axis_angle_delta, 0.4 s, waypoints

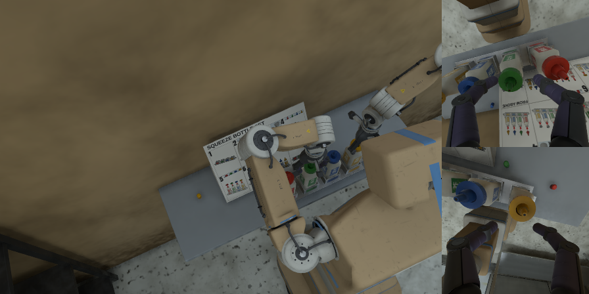R 299 -143 1012, 0 0 -100, 20 -98 0, 56, tips 0 -37 146, 0 36 146. L 304 60 1011, 0 0 -100, 21 98 0, 56, tips 0 37 146, 0 -36 146. Base. Camera -113 416 2286, 45 -7 -89, -40 -91 -13

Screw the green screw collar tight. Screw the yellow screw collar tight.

right position: 1.8 -0.8 -0.8; rotation: 0.00 -0.01 1.00 43.6; gripper: 5.7; thumb: 0.0 -0.1 0.0; index: 0.0 0.0 0.0
left position: 1.4 -1.3 -0.6; rotation: 0.00 -0.01 1.00 44.7; gripper: 5.7; thumb: 0.0 0.0 0.0; index: 0.0 0.0 0.0
base: 0.0 0.0 0.0
